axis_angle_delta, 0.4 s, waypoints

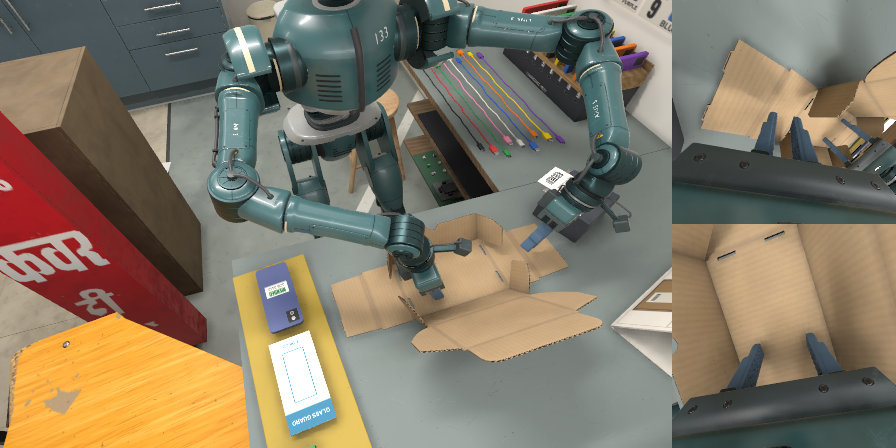R 525 5 17, 6 36 -93, 99 -16 0, 60. L 541 224 55, 4 -47 -88, 28 -85 46, 20. Base. Camera 801 -260 724, -57 15 -81, 34 94 -7

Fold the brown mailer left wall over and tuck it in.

right position: 0.0 -0.1 -1.3; rotation: -0.82 0.34 -0.46 0.6; gripper: 6.0
left position: -0.3 3.7 -1.1; rotation: 0.77 -0.08 -0.64 17.3; gripper: 4.2
base: 0.0 0.0 0.0
